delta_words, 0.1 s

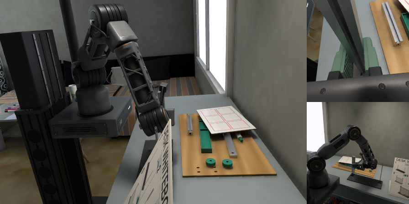R 5 317 759, 12 31 94, 99 1 -13, 20. Base. Camera 446, -3 33 94, 100 9 0

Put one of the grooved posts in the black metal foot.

R right 1 down 23 away 1 ccw 3 close 19 B500500500
